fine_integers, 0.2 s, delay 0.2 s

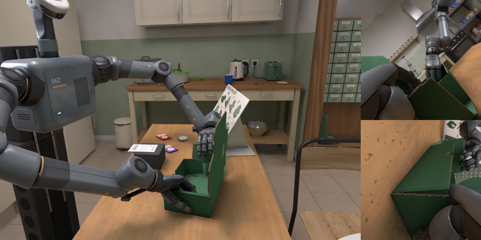R 598 -85 24, 68 -1 -74, 0 100 0, 3, tips 14 37 122, 24 56 124, 6 57 123, -14 57 121. L 573 191 73, 16 -61 -77, -1 78 -62, 66, tips 16 -2 123, 27 -84 125, 6 -85 124, -16 -85 121. Base. Camera 834 -729 522, -35 89 -30, 93 36 -3
59786,-8516,2434,29,23989,-80,305,1415,3671,12230,2429,5565,12370,560,5688,12321,-1351,5739,12074,57280,19102,7275,-901,28223,-9829,6572,1645,-247,12317,2698,-8440,12470,560,-8500,12447,-1598,-8487,12121,0,0,0

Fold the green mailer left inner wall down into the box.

60108,-8734,1620,-41,23603,-26,50,2223,7440,10135,2232,3548,11335,560,4797,11886,-1352,5253,11880,57345,15729,10821,-954,27894,-10918,5822,1725,-911,12369,2675,-8497,12470,560,-8516,12449,-1571,-8491,12123,-3,0,0
